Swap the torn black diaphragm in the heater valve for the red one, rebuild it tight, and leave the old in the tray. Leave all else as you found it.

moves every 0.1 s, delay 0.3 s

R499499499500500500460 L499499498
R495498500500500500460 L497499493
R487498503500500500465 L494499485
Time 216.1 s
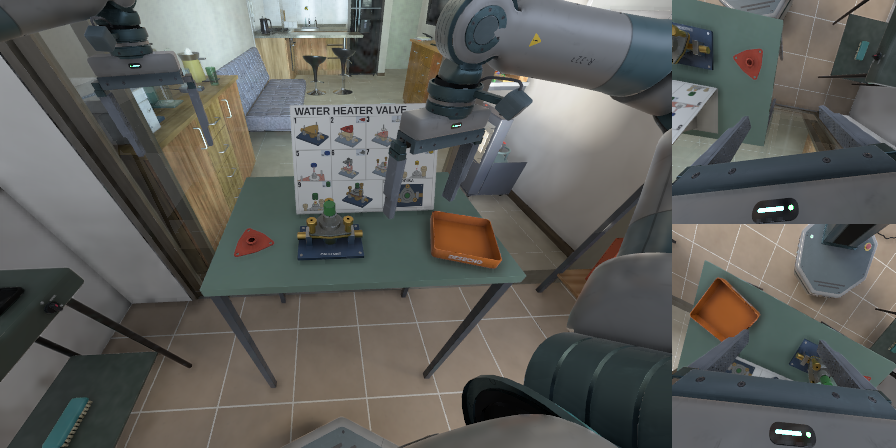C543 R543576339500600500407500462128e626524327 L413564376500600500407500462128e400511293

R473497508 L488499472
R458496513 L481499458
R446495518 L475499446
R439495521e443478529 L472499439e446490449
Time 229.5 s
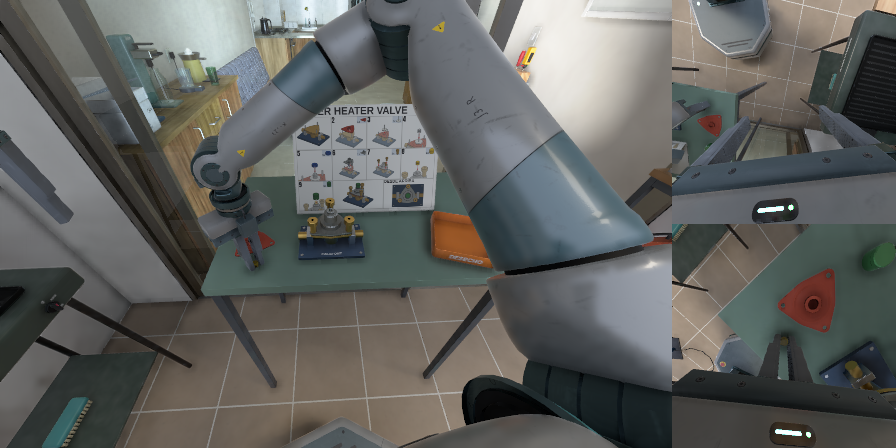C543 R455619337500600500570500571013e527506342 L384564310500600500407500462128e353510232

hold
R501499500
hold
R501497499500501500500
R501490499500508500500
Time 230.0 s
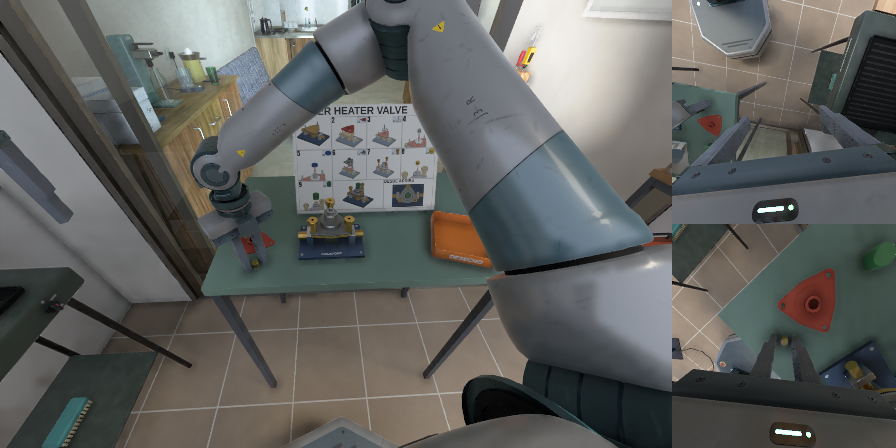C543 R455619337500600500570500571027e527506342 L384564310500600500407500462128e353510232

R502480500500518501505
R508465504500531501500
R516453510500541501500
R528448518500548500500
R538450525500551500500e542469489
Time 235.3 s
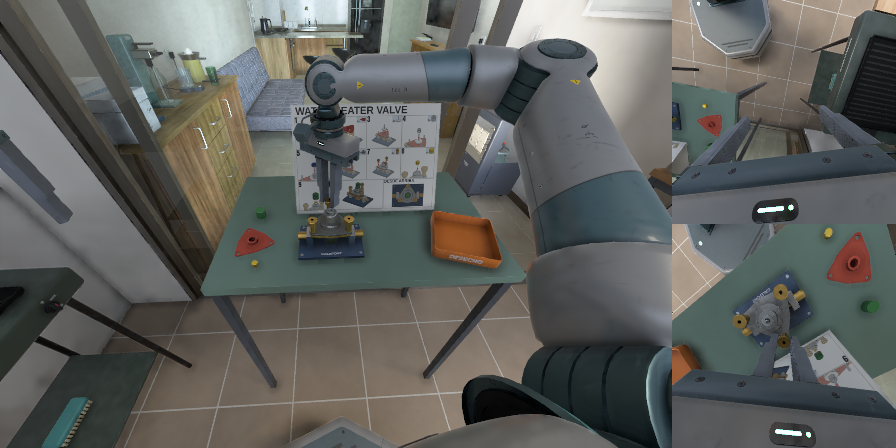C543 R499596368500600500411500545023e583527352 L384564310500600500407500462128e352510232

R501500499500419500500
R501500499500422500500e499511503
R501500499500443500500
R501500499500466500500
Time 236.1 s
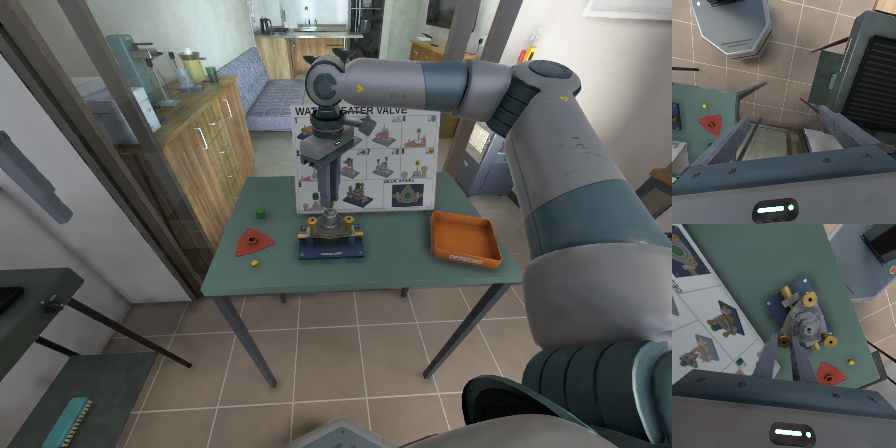C543 R499596368500600500446500416023e583533354 L384564310500600500407500462128e352510232

R501500499500524500510
R501500499500548500509
R501500499500568500500e500491498
R500499499500576501500
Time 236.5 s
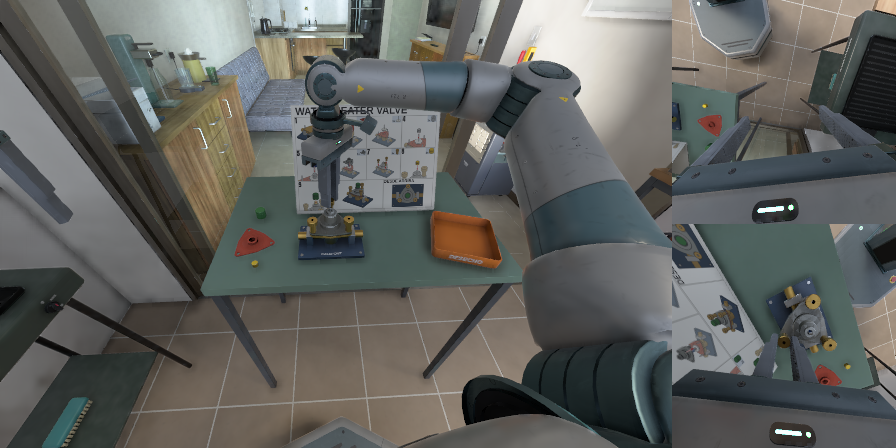C543 R499596368500600500447500415023e583533354 L384564310500600500407500462128e352510232

R500499499500578501500
R500499499500579501500e499488497
R501499500500580500500
R501499500500580500500
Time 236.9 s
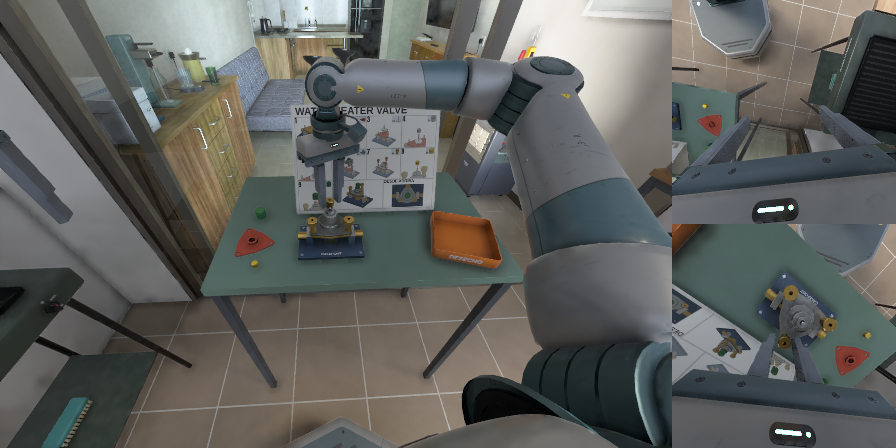C543 R499596368500600500406500467032e583530353 L384564310500600500407500462128e352510232

R501499499500580500500e497488497
R501499499500580501500
R500499499500580501500
R501499499500580501500e497487496
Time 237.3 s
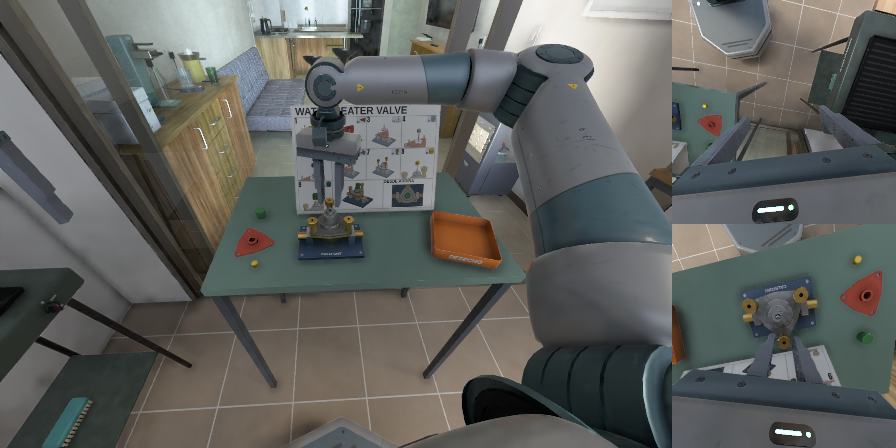C543 R499596368500600500413500549032e583526352 L384564310500600500407500462128e352510232

R501499499500580500500
R501499499500580500500
R500498499500580500500e495485496
R500499500500580500500
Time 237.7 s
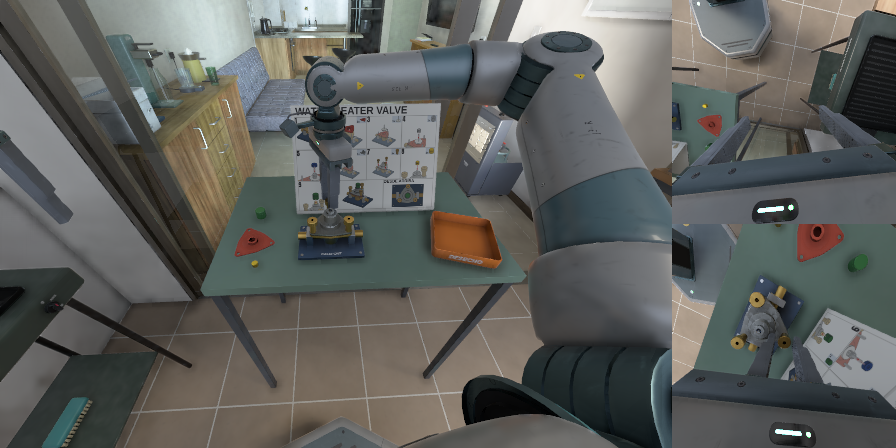C543 R499596368500600500480500598032e582522351 L384564310500600500407500462128e352510232

R501498500500580500500e495483495
R501499499500579501500
R501499499500579500500e494481493
R501499499500580500500
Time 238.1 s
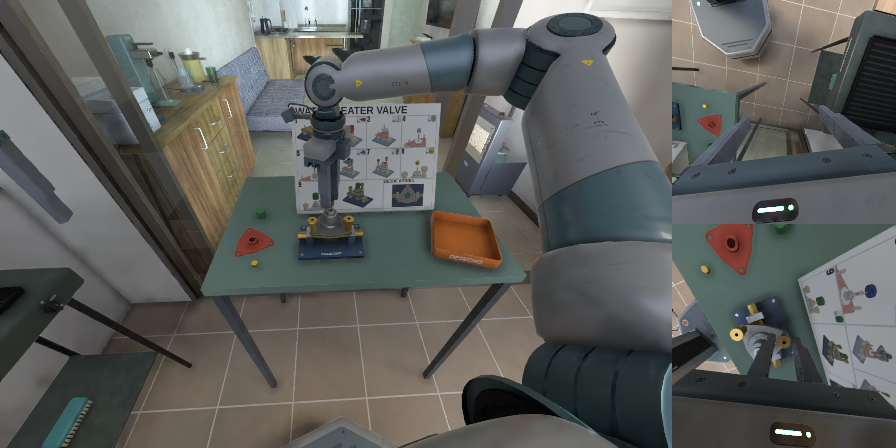C543 R499596368500600500561500579032e581517349 L384564310500600500407500462128e352510232

R501499499500580500500
R501499500500581500500
R500499499500582500500e490480492
R501499499500583500500
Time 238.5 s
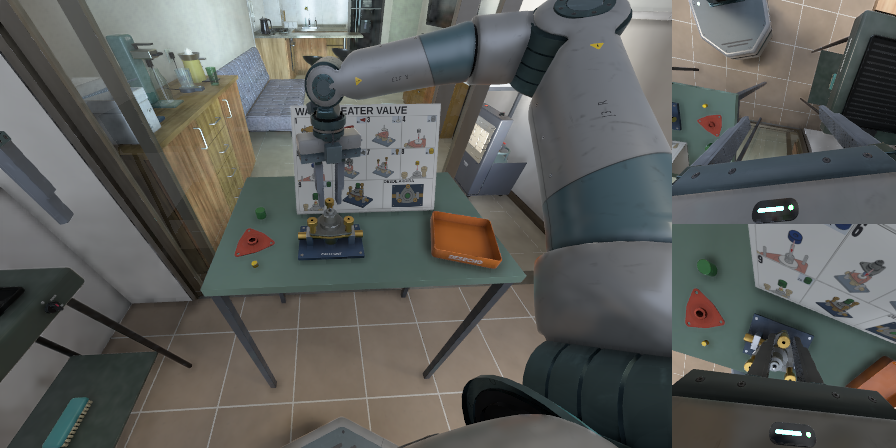C543 R499596368500600500600500506032e580511347 L384564310500600500407500462128e352510232

R501499499500576500500
R501499499501534500500
R501499499500485500468
R501499500500445500500e504516508
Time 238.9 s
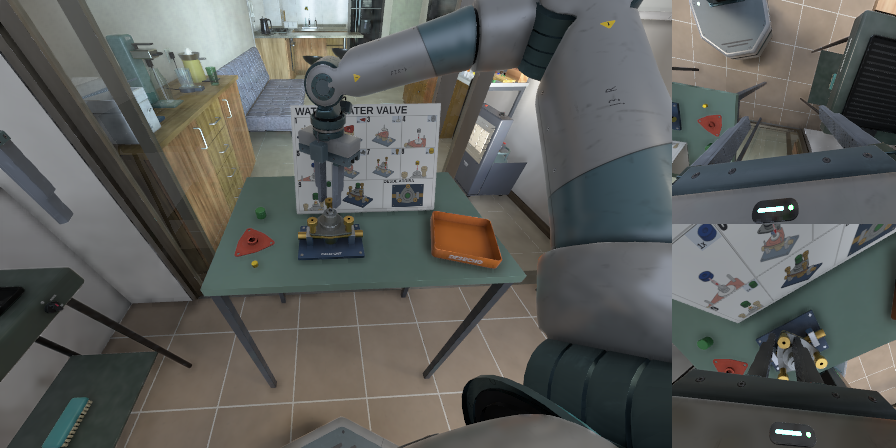C543 R499596368500600500568500427032e578505344 L384564310500600500407500462128e352510232

R501499500500426500500
R501499499500420500500
R501499500500419500500
R501499500500420500500e504520509
